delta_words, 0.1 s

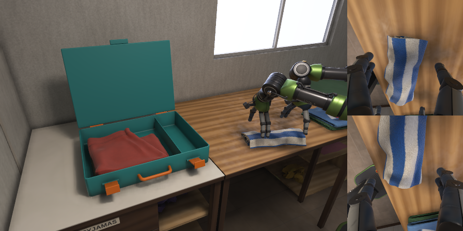R 557 532 939, -7 100 4, -25 -6 97, 126, tips 0 -75 146, 12 73 147, -12 73 147. L 378 535 914, 0 100 -1, -15 1 99, 126, tips 0 74 145, 12 -74 146, -12 -73 146. Base. Camera 620, 0 46 89, 100 1 0

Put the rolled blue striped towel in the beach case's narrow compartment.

R down 4 tipnear 2 cw 5 tipright 3 close 1t500500500i500500500m500500500 L right 1 down 1 near 1 tipaway 0t500499500i500500501m500500500 B500500500
